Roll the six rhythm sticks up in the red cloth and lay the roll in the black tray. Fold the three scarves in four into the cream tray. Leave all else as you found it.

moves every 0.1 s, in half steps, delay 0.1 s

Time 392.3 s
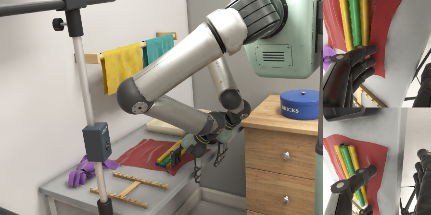C518 R534652581447577536564564458065t500491644i523574647m500574647r477574647e544546600 L506651549446577535564564457083t500591636i523490647m500491647r477490647e480561477

R500506497t500500499r500501499e508508516 L499508502e501502498
R500508497e510508514 L500510500e502506497
R500508497r500500499e508508513 L500508500e503504500
R501506498e510508514 L501506498e502504497
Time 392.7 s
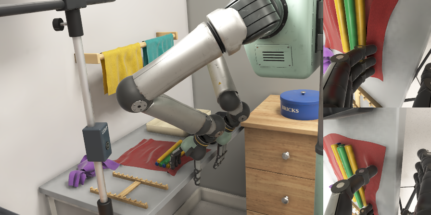C518 R533654580447577535564564458064t500492643i523574647m500574647r477574647e546549602 L505653549446577535564564457083t500591636i523490647m500491647r477490647e479560478

Re510508517 L501504498e502504497
R503502500e510508517 L501504498e501504498
Rr500500501e510506514 Le501504498
R503502500 L502502501
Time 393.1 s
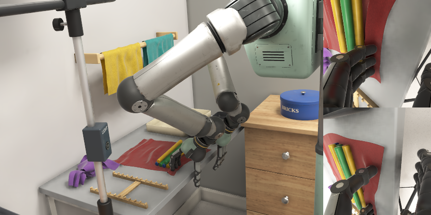C518 R533655580447577536564564458064t500492643i523574647m500574647r477574646e548551605 L505655549446577535564564457083t500591636i523490647m500491647r477490647e480561479

R503502500 L503502500
Rr500499500e504502508 L503502500
R503502500e508506513
Re506504509
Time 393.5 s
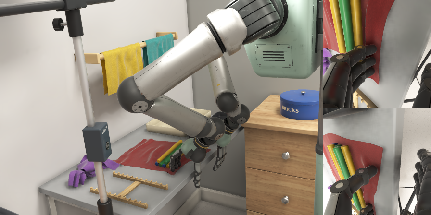C518 R533656580447577536564564458065t500491643i523574647m500574647r477574647e550552606 L505655549446577535564564457083t500591636i523490647m500491647r477489647e480561479

R503500500t500501500
hold
hold
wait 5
Re509504511
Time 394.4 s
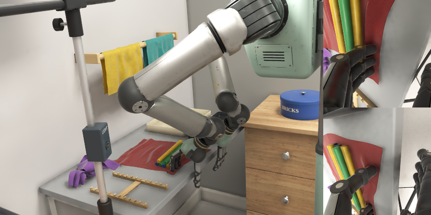C518 R533656580447577536564564458065t500491643i523574647m500574647r477574647e551553608 L505655549446577535564564457083t500591636i523490647m500491647r477489647e480561479

R501498498e530522534
Re547534548
Re553534547 L503498500
Re550528543
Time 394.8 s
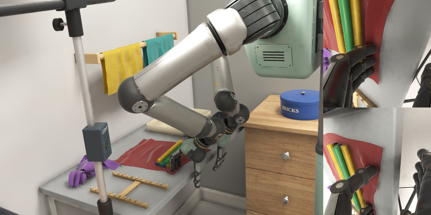C518 R533656580447577536564564458065t500491643i523574647m500574647r477574647e557558614 L505655549446577535564564457083t500591636i523490647m500491647r477489647e480561479

R503498500e547522538
R503498500e540514533
Re533506530
Re526502526
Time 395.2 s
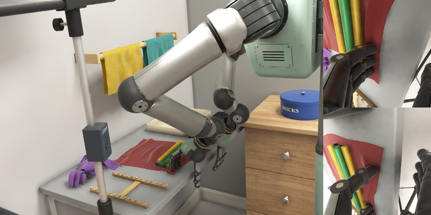C518 R533656580447577536564564458065t500491643i523574647m500574647r477574647e568564622 L505655549446577535564564457083t500591636i523490647m500491647r477490647e480561479

Re521498522
R501498498e511494515 L503500500
Re498492506 L507500497
L509500494
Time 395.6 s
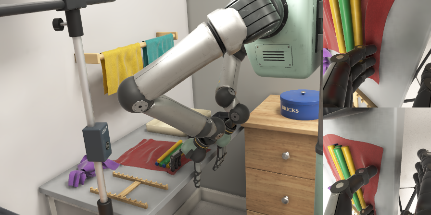C518 R533656580447577536564564458065t500491643i523574647m500574647r477574647e574566626 L505655549446577535564564457083t500591636i523490647m500491647r477490647e480561479

R502500497 L513500492
L513500492
L515500493
R504500498 L516500492
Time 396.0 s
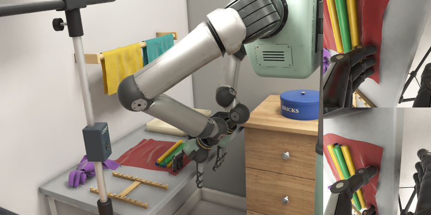C518 R533656580447577536564564458065t500491643i523574647m500574647r477574647e574565627 L508655547446577535564564457083t500591636i523490647m500490647r477489647e480561482

L516500492
R504500498 L513500492
R504500498t500501500 L513500492
R507500497 L513500492
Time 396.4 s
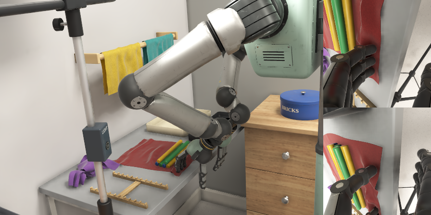C518 R533656580447577535564564458065t500491643i523574647m500574647r477574647e574566626 L510655546446577535564564457084t500591636i523490647m500490647r477490647e480560484

R509500494 L512500494
R510500492 L512500494
R512500494 L512500494
R511500495 L509500494
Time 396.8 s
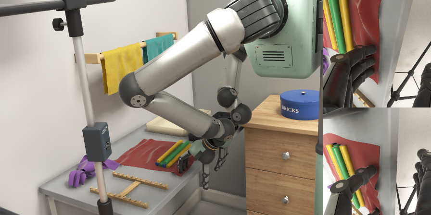C518 R535656579447577535564564458066t500490643i523574647m500574647r477574647e576567626 L512655545446577535564564457084t500591636i523490647m500490647r477490647e480560487

R509500494 L509500494501500498500
R510500492 L512500494
R512500494 L512500494
R512500494 L512500494
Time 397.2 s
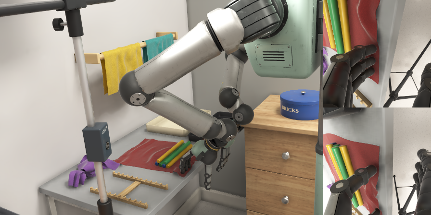C518 R537656577447577535564564458066t500490644i523574647m500574647r477574647e578570626 L515655543447577536564564458084t500591636i523490647m500490647r477489647e480559490

R510500492 L510500492
R510500492 L510500492
R512500494499500502500 L511500495
R512500494 L512500494
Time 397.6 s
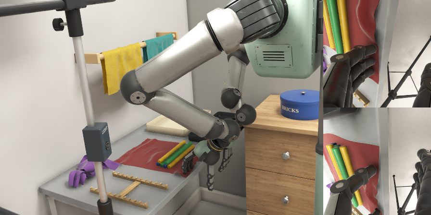C518 R539656576447577535564564458066t500490644i523574647m500574647r477574647e579571626 L516655542447577536564564458084t500591636i523490647m500489647r477489647e481559492

R509500494 L510500492
R508500496 L509500494
R508500496 L508500496
hold
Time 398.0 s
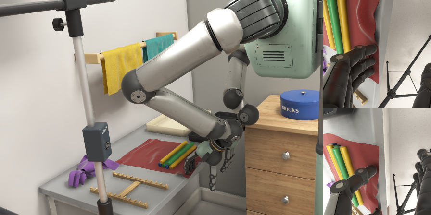C518 R540656575446577535564564458066t500490644i523574647m500574647r477574647e580572626 L518655541447577536564564458084t500591636i523490647m500489647r477489647e481559493

hold
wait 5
Lt500493504
Lt500491505
Lt500484509
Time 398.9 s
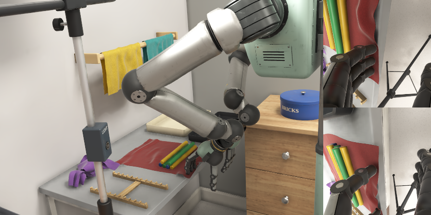C518 R541656575446577535564564458066t500490644i523574647m500574647r477574647e580572626 L518655541447577536564564458081t500588638i523490647m500489647r477489647e481559494

Lt500483508
Lt500481508
Lt500481507
Lt500480505
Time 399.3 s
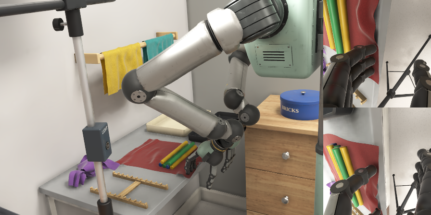C518 R541656575446577535564564458066t500490644i523574647m500574647r477574647e580572626 L518655541447577536564564458066t500573646i523490647m500489647r477489647e481559494

Lt500480504
Lt500480503
Lt500480501
Lt500480500
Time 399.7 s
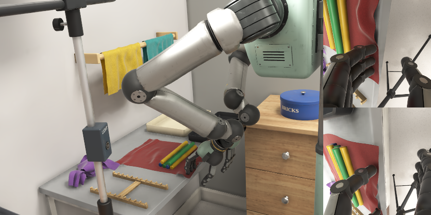C518 R541656575446577535564564458066t500490644i523574647m500574647r477574647e580572626 L518655541447577536564564458044t500551652i523490647m500489647r477489647e481559494

Lt500480499
Lt500480498
Ri500502498m500501499r500501499 Lt500480496
Ri500494502m500494502r500494502 Lt500481495
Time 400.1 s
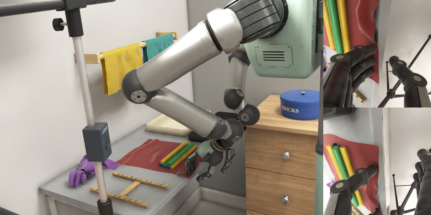C518 R541656575446577535564564458066t500490644i523574647m500574647r477574647e580572626 L518655541447577536564564458021t500528652i523490647m500489647r477489647e481559494

Lt500483494
Ri500494502m500494502r500494502 Lt500486494
Ri500494502m500494502r500494502 Lt500489494
Ri500494502m500494502r500494502 Lt500491494
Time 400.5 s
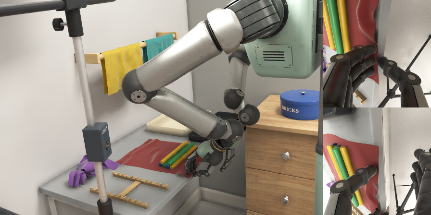C518 R541656575446577535564564458061t500490644i523569648m500569648r477568648e580572626 L518655541447577536564564458002t500509646i523490647m500489647r477489647e481559494

Ri500494502m500494502r500494502 Lt500493495
Rt500501500i500494502m500494502r500494502
Ri500494501m500494501r500494501
Rt500500501i500494501m500494501r500494501
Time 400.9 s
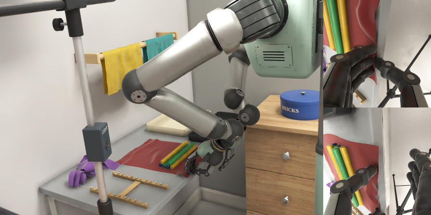C518 R541656575446577535564564458054t500490644i523562650m500562650r477562650e580572626 L518655541447577536564564458000t500503642i523490647m500487648r477489647e481559494

Ri500494501m500494501r500494501
Rt500499501i500494501m500494501r500494501
Ri500494501m500494501r500494501
Ri500494501m500494501r500494501
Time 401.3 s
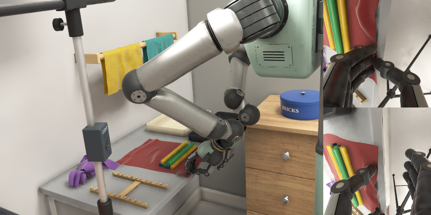C518 R541656575446577535564564458047t500489645i523554652m500554652r477554652e581572626 L518655541447577536564564458000t500502641i523490647m500487648r477489647e481559494

Ri500494501m500494501r500494501
R501500498i500494501m500494501r500494501 L503500500
Ri500494501m500494501r500494501 L504500498
Ri500494500m500494500r500494500
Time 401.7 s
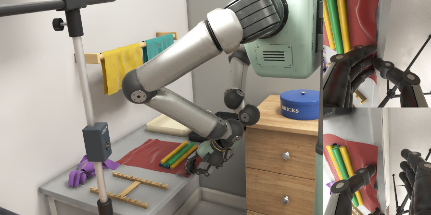C518 R541656575446577535564564458042t500488645i523548653m500548653r477548653e581572626 L519655541447577536564564458000t500502641i523490647m500487648r477489647e481559494

Ri500494500m500494500r500494500
Ri500494500m500494500r500494500 L501500498
R503500500i500494500m500494500r500494500 L502500497
Ri500494500m500494500r500494500
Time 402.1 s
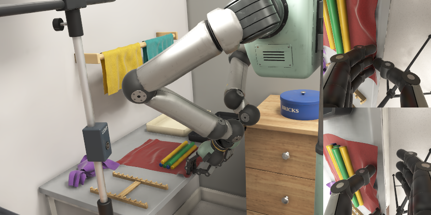C518 R541656575446577535564564458034t500488645i523540653m500540653r477540653e581572626 L519655541447577536564564458000t500502641i523490647m500487648r477489647e482559494

R501500498i500494500m500494500r500494500
R501500498i500494500m500494500r500494500
Ri500494500m500494500r500494500
Ri500494500m500494500r500494500
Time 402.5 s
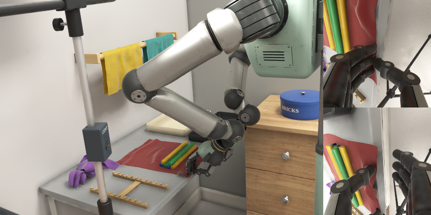C518 R541656575446577535564564458029t500488645i523534653m500534653r477534653e581572625 L519655540447577536564564458000t500502641i523490647m500487648r477489647e482559494

Ri500494499m500494499r500494499
Ri500494499m500494499r500494499
Ri500494499m500494499r500494499
Ri500494499m500494499r500494499
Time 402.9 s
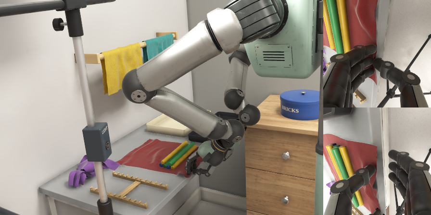C518 R541656575446577535564564458022t500488645i523527652m500527652r477527652e581572626 L519655540447577536564564458000t500502641i523490647m500487648r477489647e482559494

Ri500494499m500494499r500494499
Ri500494499m500494499r500494499
Ri500494499m500494499r500494499
Ri500494499m500494499r500494499
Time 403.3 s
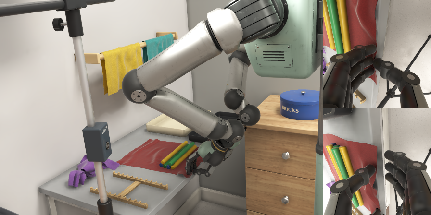C518 R541656575446577535564564458015t500488645i523521651m500521651r477520651e581572626 L519655540447577536564564458000t500502641i523490647m500487648r477489647e482559494

Rt500502499i500494499m500494499r500494499
Rt500503498i500494498m500494498r500494498
Ri500494498m500494498r500494498
Ri500495498m500495498r500495498
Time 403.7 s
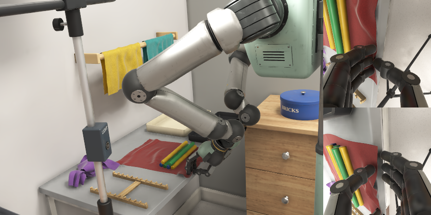C518 R541656575446577535564564458007t500488645i523513650m500513650r477513650e581572625 L519655540447577536564564458000t500502641i523490647m500487648r477489647e482559494

Ri500496498m500496498r500496498
R504500498t500501500i500497498m500497498
Rt500500501i500497499m500497499r500497499
R504500498i500497499m500497499r500497499
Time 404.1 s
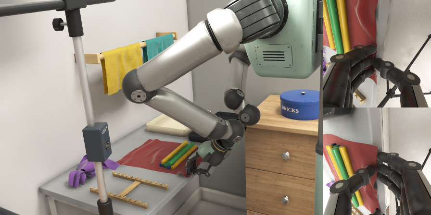C518 R541656575446577535564564458002t500488644i523508648m500508647r477508648e581572625 L519655540447577536564564458000t500502641i523490647m500487648r477489647e482559494

Ri500497498m500497498
Ri500499499m500498499r500499499
Ri500499499m500498499
Ri500499499m500498499r500499499
Rr500499499
Ri500499499
Ri500499499r500499499
Ri500499499r500499499
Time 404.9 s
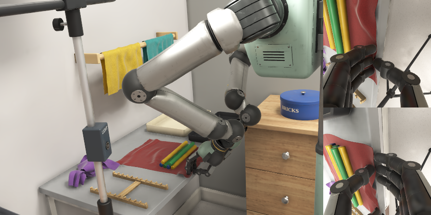C518 R541656574446577535564564458001t500487646i523503644m500505646r477504645e581573625 L519655540447577536564564458000t500502641i523490647m500487648r477489647e482559494

Rt500503499i500503502m500501501r500502501 Lt500507504i500502500r500502500
R500498500t500506500i500500503m500497501r500499502 Lt500503504i500506500r500506500
Rt500507499i500499502 L503498500
Rt500504499i500496500m500495500r500496500 Lt500498502i500507499r500508499
Rt500505498i500498499m500497499r500499499 Lt500496500i500509498r500509498
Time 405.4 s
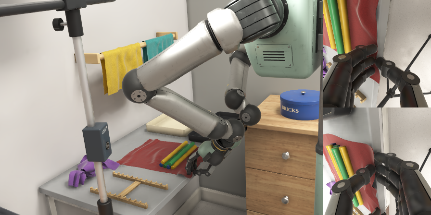C518 R541656574446577535564564458000t500488646i523503647m500505648r477503647e581573626 L519655540446577536564564458000t500506645i523492648m500489647r477491648e482559494

Rt500512495i500496498m500494497r500496498 Lt500498499i500505498m500504499r500505498
Rt500517492i500494497m500491496r500494497 Lt500492495i500508496m500508497r500509496
Rt500518492 Lt500486493i500511495m500512496r500512495
R501500498t500512494i500498499m500492496r500498499 Lt500484492i500512495m500513495r500512495
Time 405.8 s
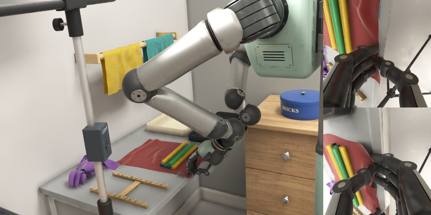C518 R541656574446577535564564458000t500491645i523499644m500505648r477499645e581573626 L519655541446576536564564458000t500504644i523494647m500489648r477493648e482559494

Rt500506498i500502501m500494498r500502501
Lt500489494
Rt500506498m500493497r500502501 Lr500509496
Rt500507497i500500501 Lt500492495
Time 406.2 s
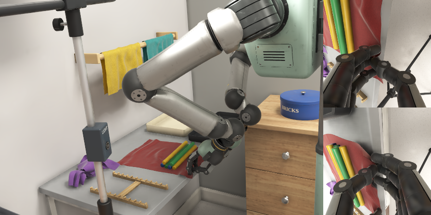C518 R542656574446577535564564458000t500493645i523500645m500506648r477500645e582573626 L519654541446576536564565458000t500497642i523497646m500487648r477496647e481559495

Ri500499500m500492497r500499500
Rt500509496m500492496
Ri500498499m500491496r500498499
Rt500510495r500498499
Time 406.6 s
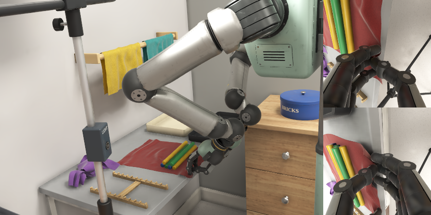C518 R541656574446577535564564458000t500493645i523499645m500506648r477499645e582573626 L519654541446576536564565458000t500497641i523497646m500487648r477497647e481559495

Rt500511495i500498499m500490496r500498499
Rt500512494i500498499r500498499
Rm500489495
R500500500t500510496i500499500m500491496r500500501
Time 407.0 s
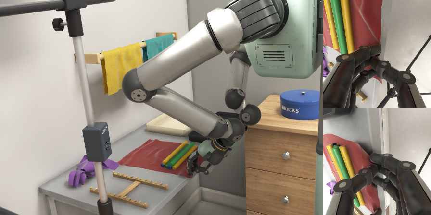C518 R541656574446577535564564458000t500493644i523498645m500506648r477497644e582573626 L519654541446576536564565458000t500497641i523497646m500487648r477497646e481559495

R499498502t500505498i500502501m500493497r500503501 L501502498
R499494502 L501498498
R496490502 L500494500
R496486502 L499488502500500500500
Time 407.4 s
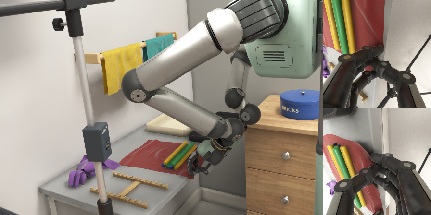C518 R541655575446577535564564457000t500494644i523501646m500507648r477500645e583574626 L519654541447577535564564458000t500497641i523503644m500487649r477504643e481559493

R496484502 L499486502
R496484502 L499486502
R499488502t500505498i500499499r500499500 L499488502
R500492500t500506497i500498499m500491496 L499492502e496500485
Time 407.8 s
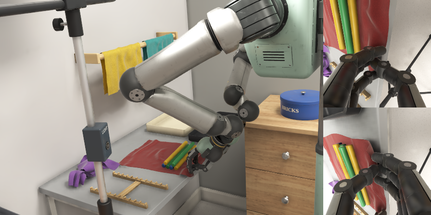C518 R540652575446577535564564458000t500494644i523500646m500507648r477500645e586574628 L518651541447577536564564458000t500497641i523505643m500487649r477505643e480558492

Rt500507497 L500496500e498502486
R501498498m500490496r500499500 L501498498
Rt500508496i500498499r500498499
Rt500508496
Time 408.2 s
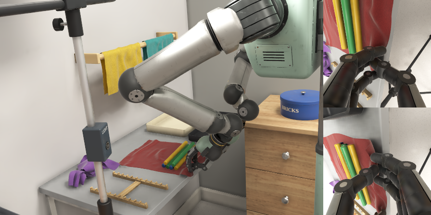C518 R540652575446577535564564458000t500495644i523498645m500507649r477499645e587575628 L518651541446577536564564458000t500497641i523505643m500487649r477505643e480558491

Rt500509496i500498499m500489495r500498499
Rt500510495m500488495
Rt500510495i500498499r500498499e499496502
Rt500510494m500487494e496486509
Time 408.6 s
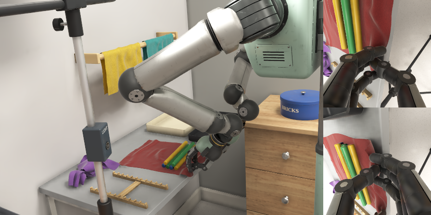C518 R540652575446577535564564458000t500496643i523497644m500508649r477497644e587575628 L518651541446577536564564458000t500497641i523505643m500487649r477505643e480558491

Rt500511494i500498499m500486494r500498499e491478513
Rt500512494e490474515
Re488476514
Re489476512
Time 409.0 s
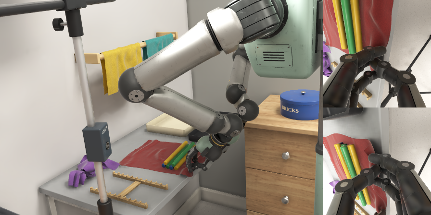C518 R540652575446577535564564458000t500497643i523495643m500508649r477495643e586571630 L518651541446577536564564458000t500497641i523505643m500487649r477505643e480558491

Re488478511
Rm500485493r500499500e487480508
Ri500499500e487482505
Re488484504
